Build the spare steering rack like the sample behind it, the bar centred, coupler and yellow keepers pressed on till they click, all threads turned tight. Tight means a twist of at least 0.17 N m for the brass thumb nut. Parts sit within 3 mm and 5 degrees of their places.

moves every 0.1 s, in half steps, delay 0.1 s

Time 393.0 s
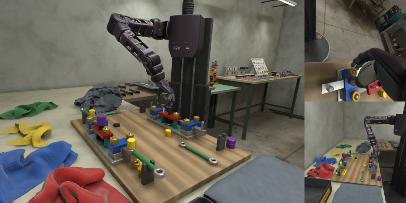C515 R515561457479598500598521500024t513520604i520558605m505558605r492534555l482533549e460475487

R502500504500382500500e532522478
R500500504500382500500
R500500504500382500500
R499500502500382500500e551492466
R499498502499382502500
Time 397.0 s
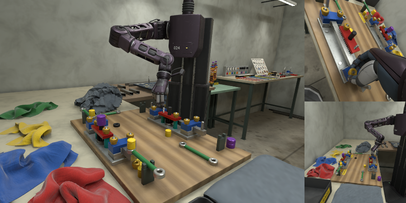C515 R515561456510598518455520413015t512524604i519552605m505552605r492535547l482535543e461486488

Rt501511497i500496499m500493497r499501499
Rt500509498m500494498
R502500501502498501500t500505499i500498499m500497499
R502500501500494500500t500501500i499500500m499500500r501499500e502490497
R503500502500468500500t500498500i499502500m500502500e497474498
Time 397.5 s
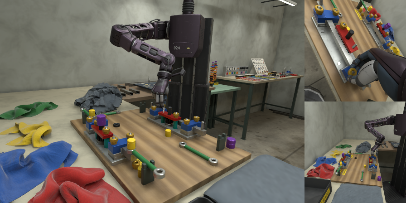C515 R515561456510598518453521414016t513523605i520552605m505552605r491536547l482535543e462485487

R504500500502428501500t500496500i499504500m500504500
R504500500502398501500
R506500501500386500500t500499500i500502500
R505500503500382500500i501502500m500503500r500499501l500500501e479468515
R506498501500384500500r499499505l500498504e485480512
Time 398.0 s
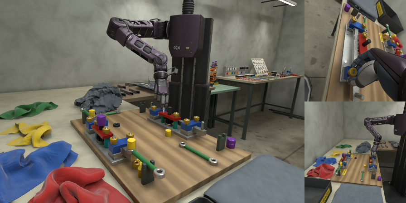C515 R515561456496598521519521404023t513520605i519556605m505556606r492535547l482535543e459477489

R506498501500392500500m501502500r499499504l500499503e496478502
R506498501498404499500i500501500
R507500504500416500500r500501503l501499503
R503500502500426500500r500501503e552440461
R503498499499434502500e521486485
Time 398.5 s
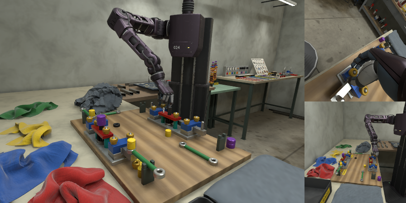C515 R515561457482598511584521450025t513521605i520558605m505559606r492534552l482533548e461468486

R502498501498440499500r500500502l500500502e480538514
R503498507501440498500
R500500504501428498500e476570520
R502500504500408500500r500499501
R501500506500390500500
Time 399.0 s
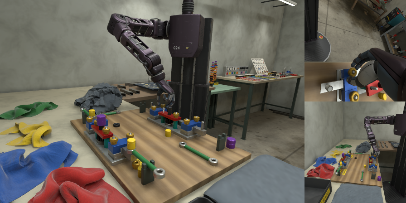C515 R515561456479598500598521503025t513520605i520558605m505559606r492534555l482533550e460473487

R502498504500382500500e533526476
R500500504500382500500
R501500503499382502500e545504469
R498500503499382502500e548494468
R499498502499380502500e550484468
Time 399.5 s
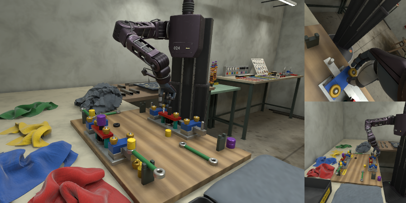C515 R515561457489598482552521583025t513521605i520558605m505559606r492533556l482533550e467481483

R497498501500382500500
R499500502500382500500e547474473
R499500502500406500500e542466477
R500498500500448500500
hold
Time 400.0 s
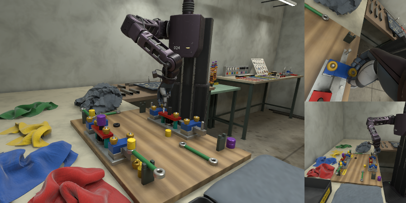C515 R515561457507598480467521592025t513521605i520558605m505559606r492533556l482533550e478476476

hold
hold
R502500501499504502500t500505500i500496500m500494500
R503500502499506502500
R503500502500512500500t500505500i500496500m500494500
